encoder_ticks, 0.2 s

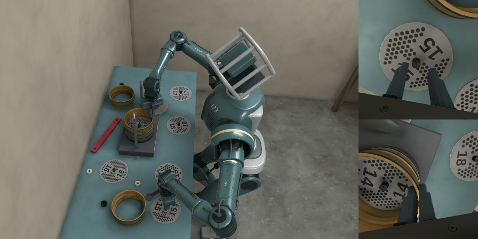R joints 106 34 -110 110 -81 76 -47, 414 -114 149, 0 0 -100, -87 -50 0, 5. L joints 75 85 -98 131 73 -74 69, 298 335 48, 0 0 -100, 34 -94 0, 32. Torso joints 325. Base. Camera 265 1007 1353, 0 -67 -74, -100 -6 5
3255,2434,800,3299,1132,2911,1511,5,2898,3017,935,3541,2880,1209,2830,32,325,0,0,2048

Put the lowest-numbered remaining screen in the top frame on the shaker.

3257,2436,801,3303,1129,2909,1513,0,2892,3023,931,3533,2877,1218,2814,32,325,0,0,2048
